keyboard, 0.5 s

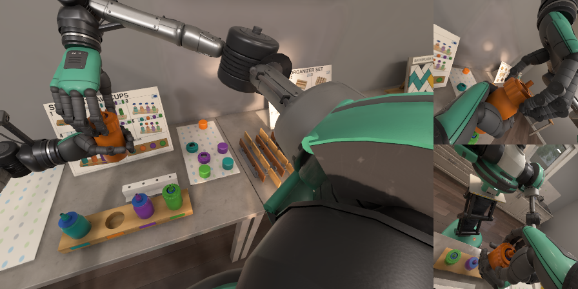R -235 224 311, -3 100 -3, 11 -3 -99, 51, tips 15 15 124, 21 79 125, 4 82 125, -13 76 122, -27 77 109. L -208 283 301, 97 8 -23, -23 -3 -97, 12, tips 16 -27 122, 22 -59 124, 5 -48 122, -12 -54 121, -28 -67 108. Base. Head -44 42. Camera 614, 1 68 73, 100 -1 0

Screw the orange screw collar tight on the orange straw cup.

R> a1 s6 k1 e53 l1 x14 thumb 0 -8 2 index 0 4 1 middle 0 3 1 ring 0 1 -1 L> d1 w7 q10 x12
